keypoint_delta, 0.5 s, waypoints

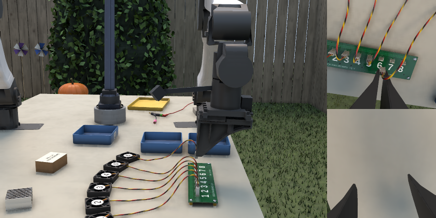R -430 173 749, -1 100 2, 100 1 7, 75. L 73 236 709, -3 100 1, 7 0 100, 7. Camera 294, 0 21 98, 100 -1 0

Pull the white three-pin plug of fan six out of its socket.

R500500500 L514505543499500493502499502
